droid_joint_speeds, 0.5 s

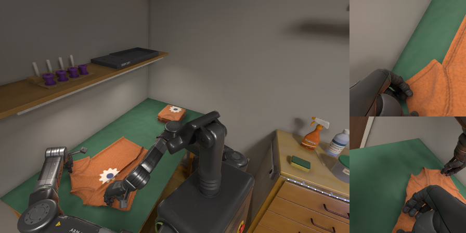R joints 96 5 -96 113 -133 79 -98, 388 129 16, 1 0 -100, 85 53 1, 31, tips 15 22 125, 21 68 126, 4 69 125, -12 69 121, -28 71 110. L joints 93 27 -86 55 79 -51 10, 727 185 16, 1 0 -100, -94 34 -1, 28, tips 15 -25 125, 21 -68 126, 4 -69 125, -13 -67 122, -28 -70 109. Torso joints 186. Base. Camera -69 336 776, 54 -66 -52, -74 -67 8

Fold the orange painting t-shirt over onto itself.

[0.00, 0.00, 0.00, 0.00, 0.00, 0.00, 0.00, 0.80, 0.000, -0.004, 0.000, 0.000, -0.019, -0.001, 0.000, -0.016, -0.001, 0.000, -0.016, 0.000, 0.001, -0.019, 0.000, 0.00, 0.00, 0.00, 0.00, 0.00, 0.00, 0.00, 0.89, 0.000, -0.013, -0.001, 0.000, 0.016, -0.001, 0.000, 0.014, 0.000, 0.000, 0.019, 0.000, 0.000, 0.018, 0.000, 0.000, 0.000, 0.000, 0.000]
